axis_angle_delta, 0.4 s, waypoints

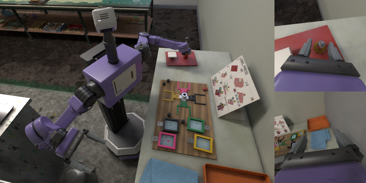R 400 -413 431, 87 34 -36, 37 -93 3, 94. L 177 751 83, -10 72 -69, 99 14 1, 55. Base. Camera 645 -428 986, -45 45 -77, 76 65 -5

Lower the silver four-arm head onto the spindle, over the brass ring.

right position: 0.0 0.0 0.0
left position: 1.3 -1.4 6.2; rotation: -0.01 0.00 -1.00 5.8
base: 0.0 0.0 0.0
